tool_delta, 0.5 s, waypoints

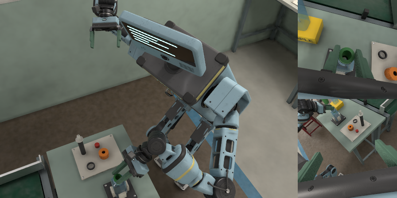R -184 743 993, -1 60 -80, -99 13 11, 110. L -105 971 475, -70 63 -33, -43 -1 90, 31. Base. Camera 1109, 1 74 67, 100 -1 0

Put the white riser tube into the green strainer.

R500500500 L503500496499500501513 B499500500
